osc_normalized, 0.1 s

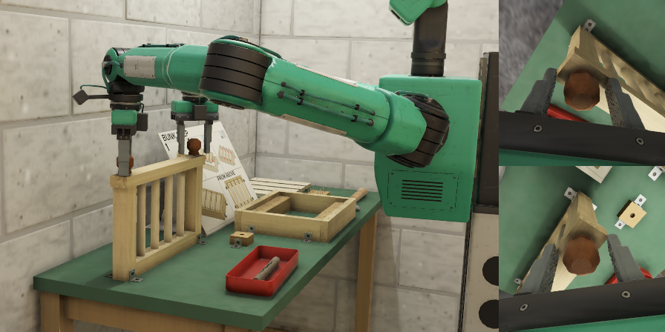R 608 -43 241, -1 -1 -100, -80 -60 1, 56. L 649 284 240, 1 0 -100, 34 -94 0, 56. Camera 69 1591 475, 23 -96 -16, -97 -24 3

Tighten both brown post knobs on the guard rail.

[0.000, 0.000, 0.000, 0.001, 0.002, 0.353, -0.02, 0.000, 0.000, 0.000, 0.004, 0.000, 0.360, -0.01]
